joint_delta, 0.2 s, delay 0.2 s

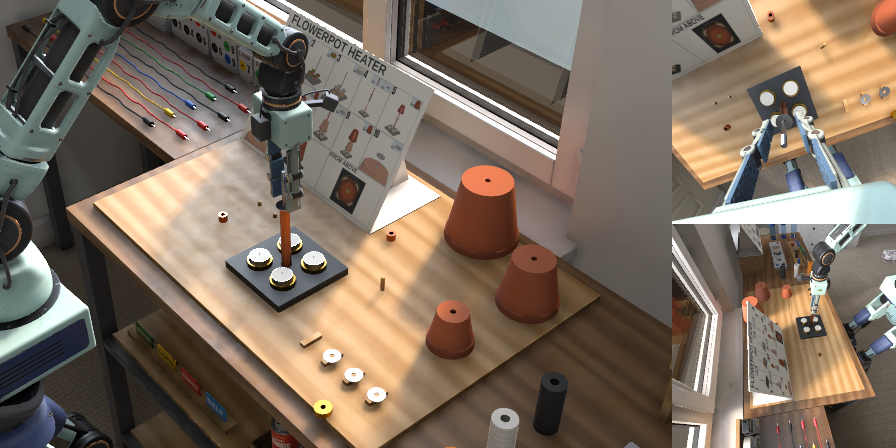R joints 18 33 18 100 -13 49 18, 530 -39 191, 0 0 -100, -21 -98 0, 41. Torso joints 357. Base. Camera -378 -1082 1217, 55 56 -62, 71 -70 0

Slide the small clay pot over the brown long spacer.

R516543494399501558461508
